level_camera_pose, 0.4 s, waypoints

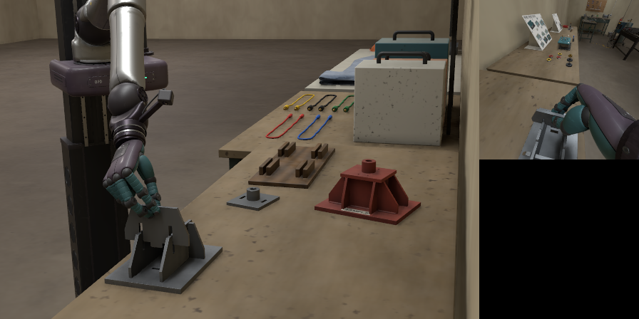R -165 394 1159, 46 85 -23, -43 -1 -90, 1, tips 15 36 124, 23 51 126, 6 52 125, -10 43 56, -22 42 51. Base. Camera 521, -1 26 97, 100 2 0
R459598540546585477457499410001t500500500i500500500m500500500r500500500l500500500 B500500500

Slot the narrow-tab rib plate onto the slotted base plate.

R459601540546585477457499410000t503518493i498489495m499494497
